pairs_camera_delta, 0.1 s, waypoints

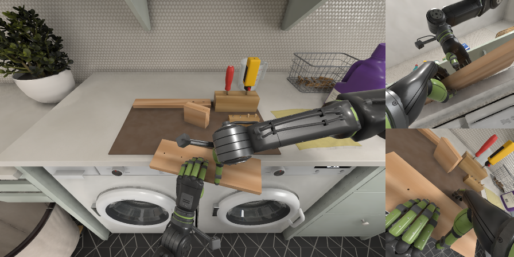R 82 107 513, 1 75 66, 19 -65 73, 96, tips 15 -24 116, 21 117 118, 4 117 119, -13 118 115, -28 115 94. L 36 116 512, 34 -62 71, 0 75 66, 12, tips 14 -30 124, 20 -57 124, 4 -58 124, -12 -58 121, -28 -57 109. Base. Head 0 41. Camera 439, 0 -75 -66

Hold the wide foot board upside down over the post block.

R: position x=+2 y=-37 z=-30 rotation rx=+0.1 ry=-0.4 rz=-0.4 thumb thumb_x=+0 thumb_y=+0 thumb_z=+0 index index_x=+0 index_y=+0 index_z=+0 middle middle_x=+0 middle_y=+0 middle_z=+0 ring ring_x=+0 ring_y=-1 ring_z=+0 little little_x=+0 little_y=+0 little_z=+0 | L: position x=+0 y=-1 z=-1 rotation rx=-0.1 ry=+0.3 rz=-0.7 grip=-12 thumb thumb_x=+4 thumb_y=-31 thumb_z=-12 index index_x=+0 index_y=+11 index_z=-5 middle middle_x=+0 middle_y=+5 middle_z=-2 ring ring_x=+0 ring_y=+4 ring_z=-1 little little_x=+0 little_y=+1 little_z=+0 | base forward=+0 left=+0 turn_left=+0.0 | head pan=-0.2 tilt=+0.0
